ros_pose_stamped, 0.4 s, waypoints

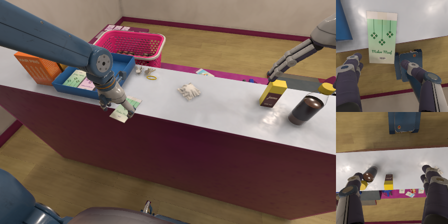R 547 -225 242, 0 0 -100, 0 100 0, 126, tips 0 -75 146, 12 74 147, -12 74 147. L 473 275 44, 11 -5 -99, -20 -98 3, 85, tips 0 28 144, 12 -74 147, -12 -74 147. Camera 153 20 510, 60 16 -78, 25 -97 0
right_pose: {position: {x: 0.5472, y: -0.2250, z: 0.2425}, orientation: {x: 0.000, y: -1.000, z: 0.000, w: 0.001}}
right_gripper: {position: 0.1261}
right_thumb: {thumb_x: 0.0000, thumb_y: -0.0749, thumb_z: 0.1456}
right_index: {index_x: 0.0115, index_y: 0.0736, index_z: 0.1467}
right_middle: {middle_x: -0.0115, middle_y: 0.0736, middle_z: 0.1467}
left_pose: {position: {x: 0.4729, y: 0.2749, z: 0.0437}, orientation: {x: 0.993, y: -0.099, z: 0.058, w: 0.019}}
left_gripper: {position: 0.0848}
left_thumb: {thumb_x: 0.0000, thumb_y: 0.0283, thumb_z: 0.1442}
left_index: {index_x: 0.0115, index_y: -0.0735, index_z: 0.1471}
left_middle: {middle_x: -0.0115, middle_y: -0.0737, middle_z: 0.1466}

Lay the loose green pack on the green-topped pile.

right_pose: {position: {x: 0.5474, y: -0.2250, z: 0.2424}, orientation: {x: 0.000, y: -1.000, z: 0.000, w: 0.002}}
left_pose: {position: {x: 0.4721, y: 0.2744, z: 0.0069}, orientation: {x: 0.994, y: -0.095, z: 0.057, w: 0.018}}
left_thumb: {thumb_x: 0.0000, thumb_y: 0.0290, thumb_z: 0.1442}
left_index: {index_x: 0.0115, index_y: -0.0735, index_z: 0.1468}
left_middle: {middle_x: -0.0115, middle_y: -0.0740, middle_z: 0.1470}
